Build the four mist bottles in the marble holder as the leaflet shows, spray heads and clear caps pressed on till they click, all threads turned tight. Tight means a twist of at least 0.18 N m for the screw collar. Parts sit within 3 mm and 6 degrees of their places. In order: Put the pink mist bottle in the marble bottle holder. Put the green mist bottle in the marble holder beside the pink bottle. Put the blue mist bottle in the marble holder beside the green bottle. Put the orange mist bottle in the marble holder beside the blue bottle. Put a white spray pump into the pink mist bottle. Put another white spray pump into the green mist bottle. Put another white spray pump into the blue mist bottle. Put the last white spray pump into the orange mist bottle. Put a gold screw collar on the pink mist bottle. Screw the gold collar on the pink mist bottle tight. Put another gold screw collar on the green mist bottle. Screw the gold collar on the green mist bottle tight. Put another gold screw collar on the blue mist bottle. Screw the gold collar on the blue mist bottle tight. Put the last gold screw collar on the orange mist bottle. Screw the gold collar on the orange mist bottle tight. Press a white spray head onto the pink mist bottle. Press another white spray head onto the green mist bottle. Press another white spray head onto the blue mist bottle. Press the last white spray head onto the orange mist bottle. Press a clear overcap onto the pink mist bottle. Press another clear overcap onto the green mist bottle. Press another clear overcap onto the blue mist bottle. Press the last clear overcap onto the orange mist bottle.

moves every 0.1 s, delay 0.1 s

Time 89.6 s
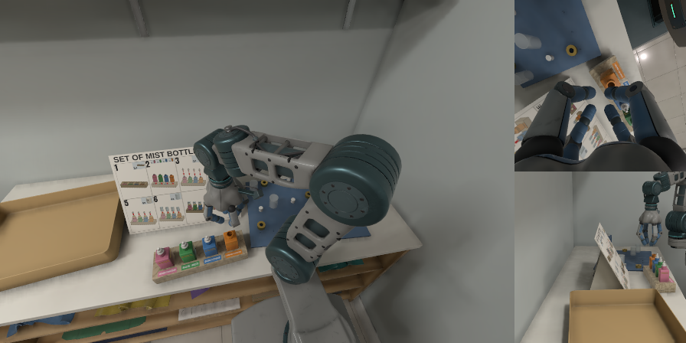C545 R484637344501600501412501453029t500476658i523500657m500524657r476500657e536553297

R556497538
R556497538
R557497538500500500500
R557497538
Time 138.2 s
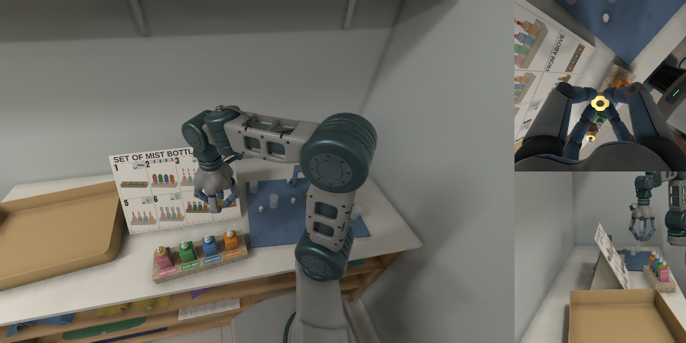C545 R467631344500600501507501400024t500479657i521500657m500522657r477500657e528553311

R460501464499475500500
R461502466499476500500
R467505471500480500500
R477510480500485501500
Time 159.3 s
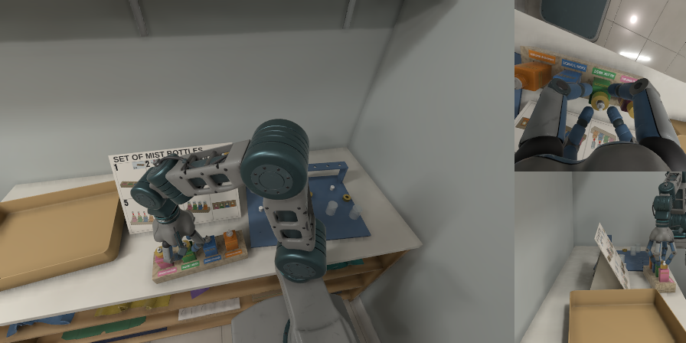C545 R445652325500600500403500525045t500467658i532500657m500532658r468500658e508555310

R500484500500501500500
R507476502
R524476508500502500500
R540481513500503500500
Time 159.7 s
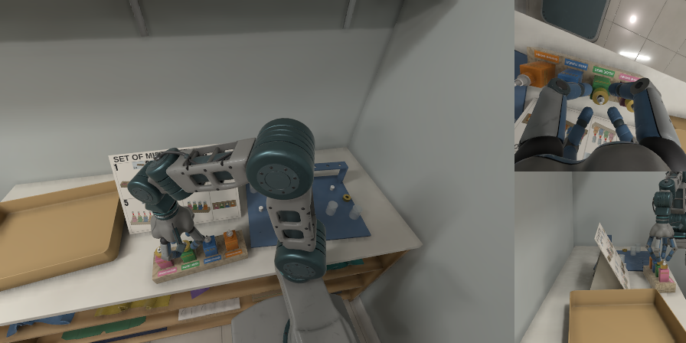C545 R447645325499600500403499526046t500468657i532500657m500533658r468500658e515553309

R549489515
R554496516500502499500
R558499518500503499500
R561499519499503499500
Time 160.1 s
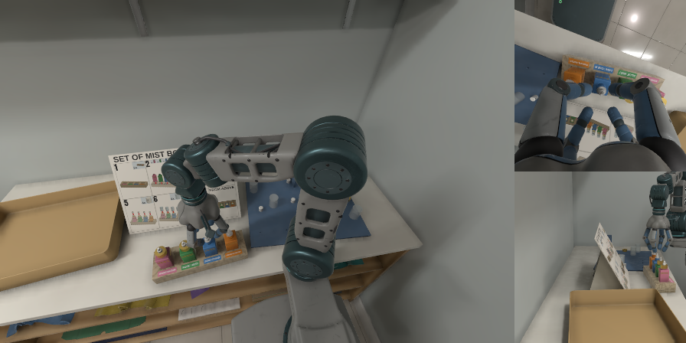C545 R468641332499600500404499529046t500468657i532500657m500533658r468500658e535552306

R563499520499503499500
R564500521500503499500
R564501522500503500500
R564503523500503500500
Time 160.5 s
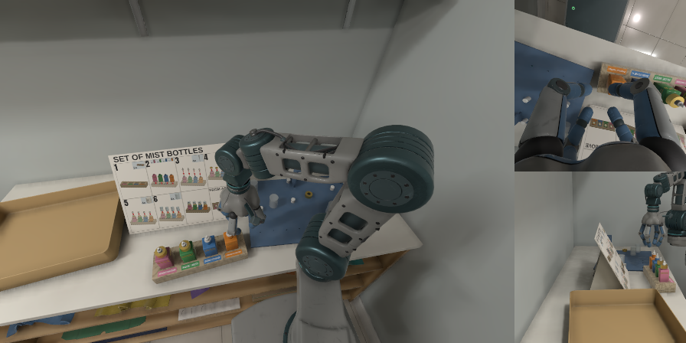C545 R495641340499600500406499534046t500468657i532500657m500533658r468500658e553553298

R563504524500503499500
R563505525500503499500
R562506526500503499500
R562508527501503499500
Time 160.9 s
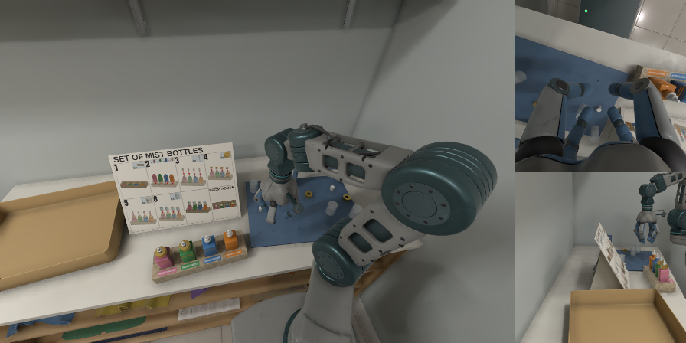C545 R523643350499600499407499537046t500468657i532500657m500533658r468500658e559553293

R561509528501503499500
R560510529501504499500
R560511531500504499500
R559512532500503499500
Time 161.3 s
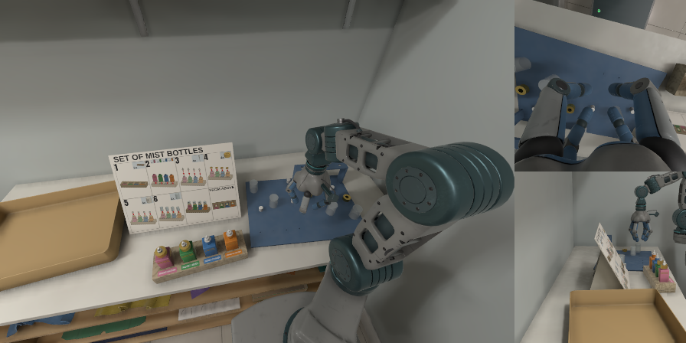C545 R549647361499600499409499542046t500468657i533500657m500533658r468500658e561552299

R558513532501503499500
R556514531501503499500
R552513529501503499500
R549513529e521512529
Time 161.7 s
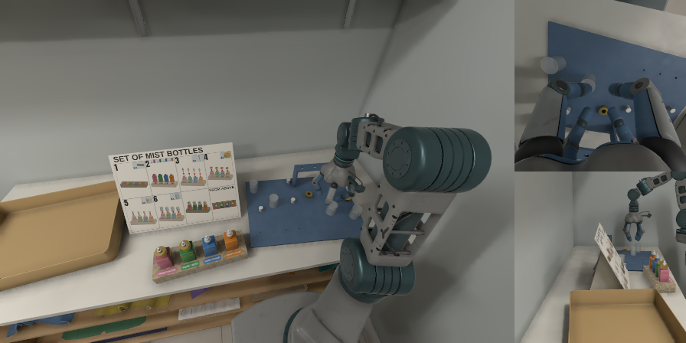C545 R574652374499600499411500546046t500468657i532500657m500533658r468500658e567555312

R547512528501502499500
R543513525501503499500
R532515520
R520515513501501499500
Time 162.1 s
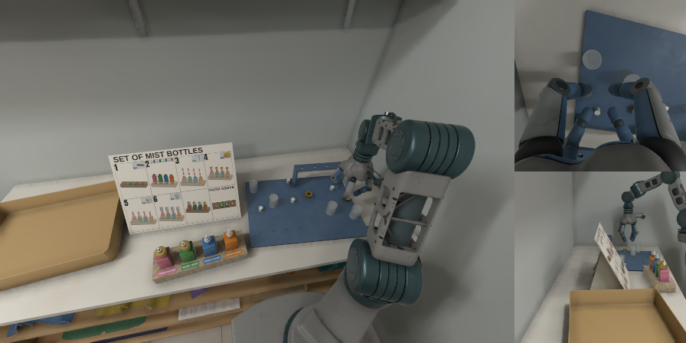C545 R593658384499600499413500549046t500468657i532500657m500533658r468500658e576561323

R510514507501501499500
R503511504
R500507502
R500504501
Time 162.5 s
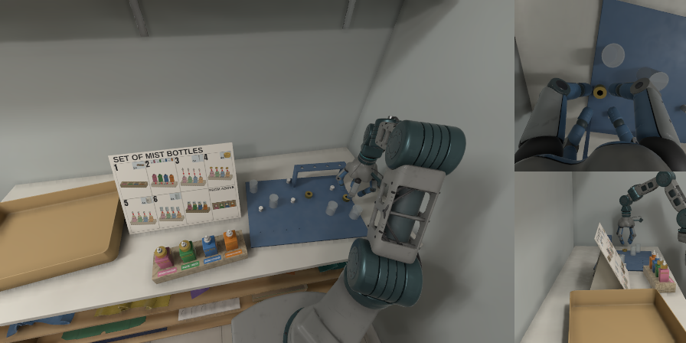C545 R597663386500600499413500549046t500468657i532500657m500533658r468500658e578563327

hold
hold
hold
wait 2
R499508502
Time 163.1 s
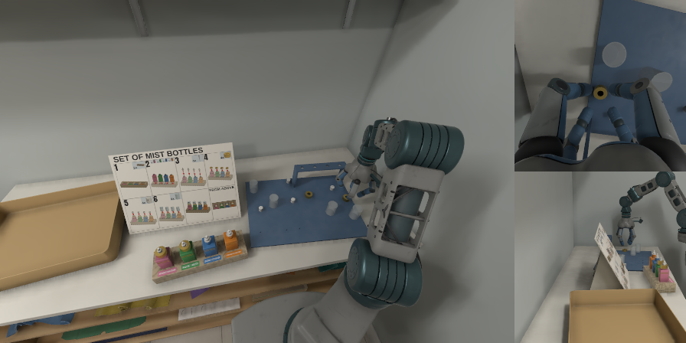C545 R597664386500600500413500549046t500468657i532500657m500533658r468500658e577563327

R498516504
R498521504
R499520502
R500516500
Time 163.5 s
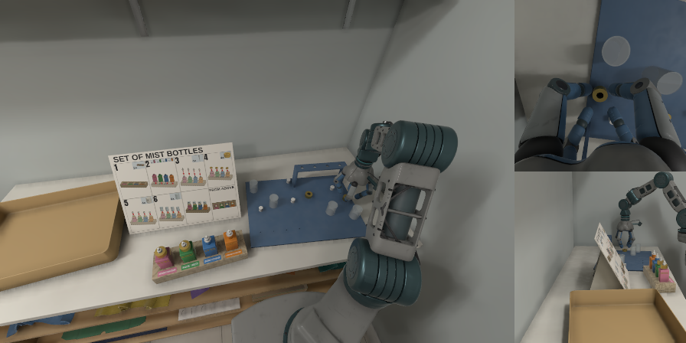C545 R597670388500600500413500549046t500468657i532500657m500533658r468500658e578566331

R500512500
R500507500
hold
hold
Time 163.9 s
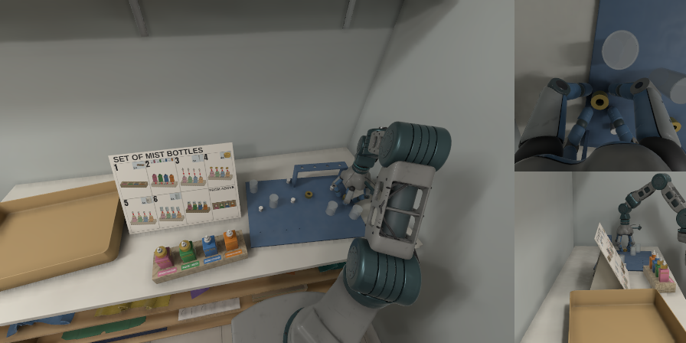C545 R597675388500600500413500549046t500468657i532500657m500532658r468500658e579567332

Rt500506500i494500500m500493500r506500500
Rt500512500i488500500m500487500r512500500
Rt500512500i488500500m500487500r513500500
Rt500505500i494500500m500498499r506500500
Rt500504498i495500497m500493496r506500497
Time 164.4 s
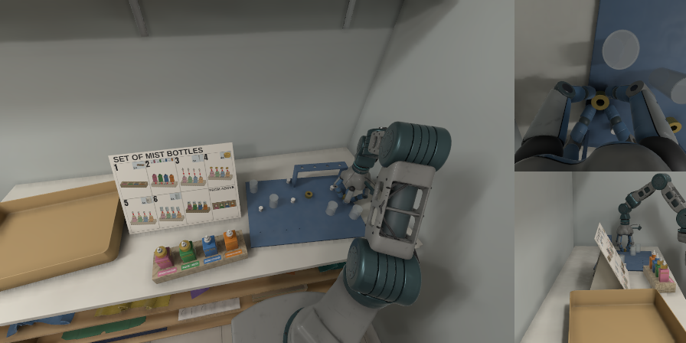C545 R597675388500600500413500549027t500477658i523500658m500523659r477500658e579567332

Rt500509495i487500493m500484492r514500492
Rt500513492i480500489m500477488r520500488
Ri481500490m500479489
R499498500500499500500t500512494r518500490
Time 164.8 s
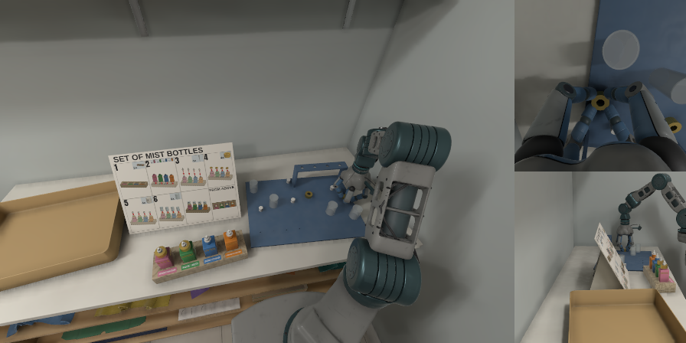C545 R597675388500600500413500549024t500479656i522500657m500522657r479500657e579567332

R498488499500495500500
R495477498500489500500
R485469494500482500500
R472468490500476500500
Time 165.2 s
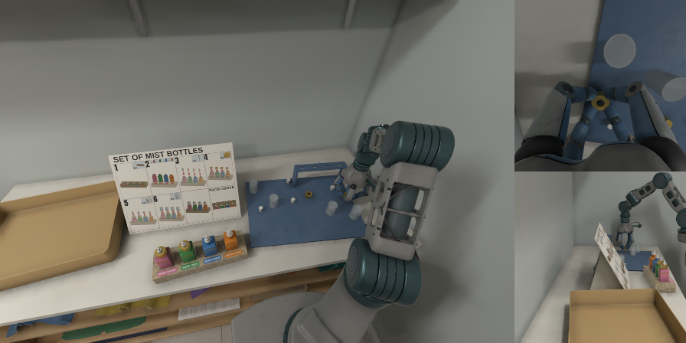C545 R595668387500600500408500539024t500479656i522500656m500522657r478500656e576564328

R460473487500473500500
R452479484500473500500
R447482482499472500500
R444482480499471501500
